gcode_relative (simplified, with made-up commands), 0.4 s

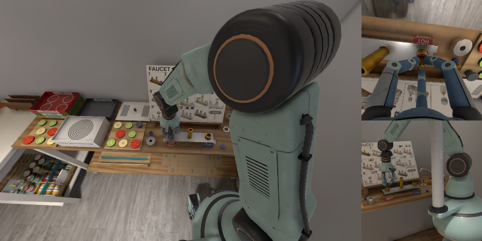R 374 215 102, -1 0 -100, 54 84 -1, 10, tips 0 -13 146, 11 7 147, -12 7 147. Base. Camera 42 202 689, 56 -7 -82, -12 -99 0

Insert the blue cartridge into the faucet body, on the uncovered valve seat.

G91 G1 X0.0 Y0.0 Z0.0 A0.0 B0.0 C0.0 S24.8
M100 (thumb) 0.0 -5.5 0.3
M100 (index) 4.8 2.9 0.3
M100 (middle) -4.3 2.4 0.3
